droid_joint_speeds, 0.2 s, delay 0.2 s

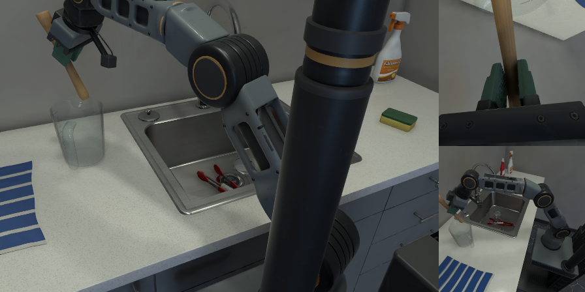R joints -23 32 53 6 59 -20, 642 263 440, 51 32 -80, -63 77 -9, 18. Torso joints 455. Camera -239 354 741, 73 -41 -54, -46 -88 5

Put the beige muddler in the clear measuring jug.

[-0.01, 0.36, -0.12, -0.02, 0.12, 0.07, 0.87, 0.000]
